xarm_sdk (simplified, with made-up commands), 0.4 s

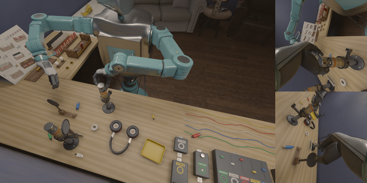R 491 -293 232, 40 -5 -92, 44 89 14, 27, tips 15 26 124, 21 68 125, 4 68 125. L 435 -11 248, 37 -17 -91, 42 91 -1, 47, tips 15 -16 124, 21 -78 125, 4 -77 125. Base. Camera 834 302 823, -58 -15 -80, -26 97 0
right.set_servo_cartesian([490.6, -292.6, 232.3, 171.3, 22.0, 150.6])
right.set_gripper_position(237)
right.move_thumb(14.9, 26.0, 124.2)
right.move_index(20.9, 67.7, 125.1)
right.move_middle(4.1, 67.9, 125.1)
left.set_servo_cartesian([434.5, -11.1, 248.1, -179.7, 23.9, 155.5])
left.set_gripper_position(414)
left.move_thumb(15.0, -15.9, 124.2)
left.move_index(21.2, -77.7, 125.1)
left.move_middle(3.8, -77.5, 125.3)
base.move(0.0, 0.0, 0.0)

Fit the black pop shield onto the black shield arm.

right.set_servo_cartesian([498.8, -293.4, 231.9, 169.1, 17.5, 143.7])
right.set_gripper_position(130)
right.move_thumb(15.4, 33.7, 123.2)
right.move_index(20.9, 64.2, 124.6)
right.move_middle(4.1, 65.9, 124.6)
left.set_servo_cartesian([435.4, -8.1, 263.9, -179.4, 23.8, 156.1])
left.set_gripper_position(463)
left.move_thumb(15.0, -12.9, 124.2)
left.move_index(21.3, -80.7, 125.1)
left.move_middle(3.8, -80.5, 125.3)
base.move(0.1, 0.0, 0.0)
